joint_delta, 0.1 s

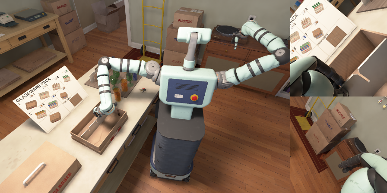R joints 39 133 -6 114 140 -71 49, 429 -347 1154, 0 0 -100, 100 0 0, 81, tips 13 -10 103, 18 89 104, 3 90 105. L joints 129 115 89 112 -26 -111 -104, -147 562 862, 2 9 -100, -33 -94 -9, 0, tips 12 -33 104, 17 -44 105, 3 -44 106. Torso joints 179. Base. Camera -794 130 1768, 69 11 -71, 15 -99 -1

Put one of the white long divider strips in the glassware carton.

L504501502502501509487500t500492497i499505498m501503498 B500500500
